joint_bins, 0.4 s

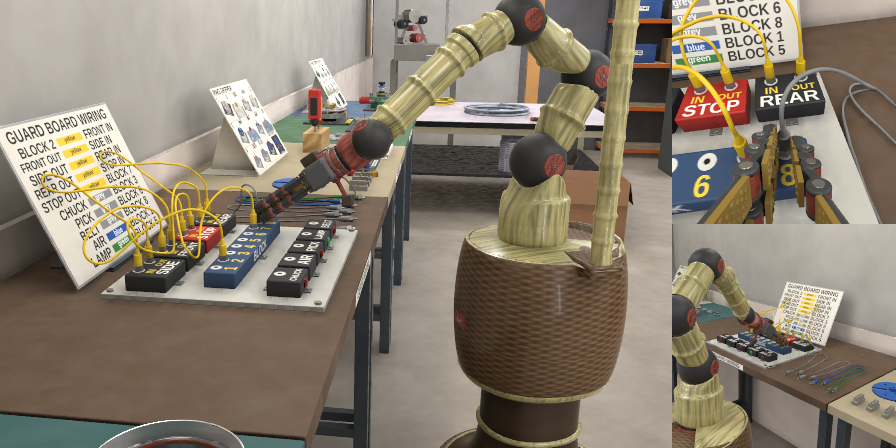R joints -9 -31 79 83 -92 26 116, 650 -29 931, 75 -33 -58, -43 -90 -5, 12. Torso joints 88. Base. Camera 851 1497 1322, -22 -94 -27, -97 23 1

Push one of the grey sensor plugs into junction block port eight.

128 128 125 129 130 128 126 0 128 128 128 128
